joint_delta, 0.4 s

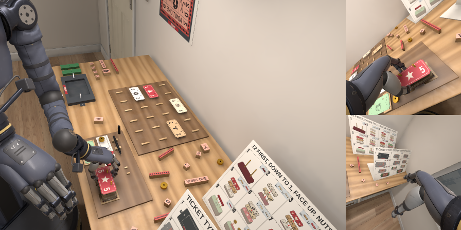R joints 72 44 -49 108 55 -97 47, 572 -214 407, 0 0 -100, 100 0 0, 96, tips 15 -12 123, 21 106 124, 4 106 125, -13 107 122, -28 104 102. L joints 13 0 -39 95 -30 -99 79, 480 83 60, 3 -1 -100, -68 -73 -1, 47, tips 15 -14 124, 24 -76 125, 6 -76 126, -10 -43 56, -22 -42 51. Torso joints 791. Base. Camera 880 -425 882, -24 73 -64, 92 39 10

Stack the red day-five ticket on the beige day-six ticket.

L497500499494499508505486t501488499i500506500m501505499r500500500l500500500 B500500500
